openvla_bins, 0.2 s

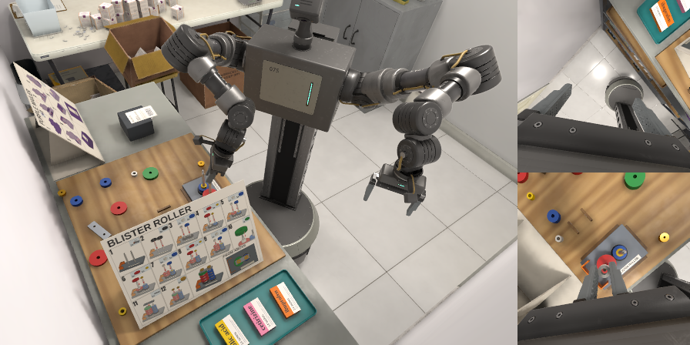R -168 13 1218, -41 62 67, -7 -75 65, 21. L 362 86 997, -8 66 75, -93 -33 19, 110. Base. Camera 1090, 8 -66 -75

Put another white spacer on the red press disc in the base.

127 133 134 128 128 128 0 128 128 128 128 128 128 255 128 128 128
